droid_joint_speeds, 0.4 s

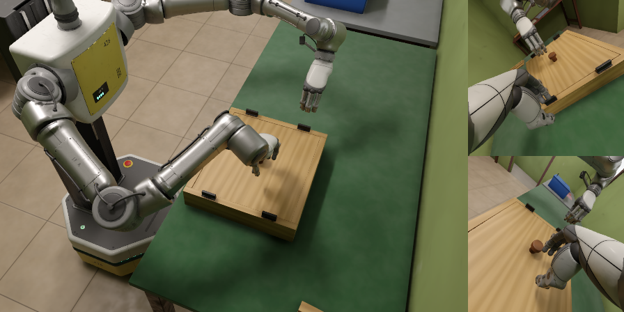R joints 64 40 -43 96 90 -74 -27, 674 -58 140, 6 4 -100, 8 100 4, 54, tips 13 16 134, 25 85 136, 7 86 135, -11 86 131. L joints 79 53 -63 68 120 -77 -60, 738 236 151, 0 0 -100, -2 100 0, 31, tips 15 -27 134, 25 -74 135, 7 -74 135, -11 -75 131. Torso joints 622. Base. Camera 857 -771 1064, -22 59 -77, 93 37 1

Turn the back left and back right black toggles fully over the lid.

[0.07, 0.05, 0.07, -0.39, 0.26, -0.25, -0.46, 0.48, 0.000, 0.000, 0.000, 0.000, 0.000, 0.000, 0.000, 0.000, 0.000, 0.000, 0.000, 0.000, 0.00, -0.07, 0.00, 0.02, -0.03, 0.03, 0.04, 0.70, 0.000, 0.000, 0.000, 0.000, 0.000, 0.000, 0.000, 0.000, 0.000, 0.000, 0.000, 0.000, 0.000, 0.000, 0.000, 0.000]
